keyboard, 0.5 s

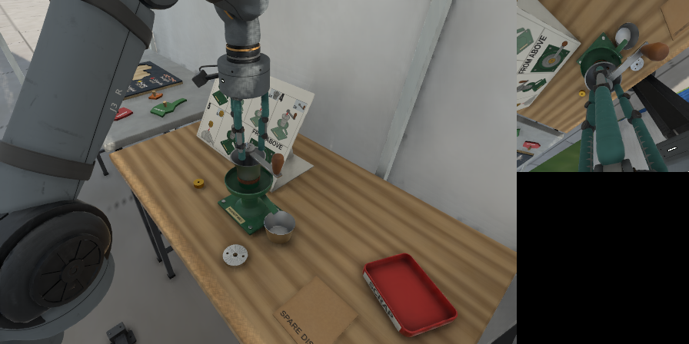R -29 365 548, 0 100 0, 64 0 -77, 49. Base. Camera 573, -1 63 78, 100 1 0

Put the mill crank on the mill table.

> f1 x32
